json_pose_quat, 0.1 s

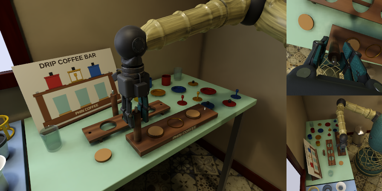R 605 129 124, 0 0 -100, -4 -100 0, 39. Camera 210 367 433, 74 -50 -45, -58 -82 -3
{"arm": {"position": [0.605, 0.129, 0.124], "rotation": [0.001, 1.000, -0.020, -0.001], "gripper": 0.039}}

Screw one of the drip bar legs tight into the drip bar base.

{"arm": {"position": [0.605, 0.129, 0.123], "rotation": [0.001, 0.984, 0.180, -0.001]}}
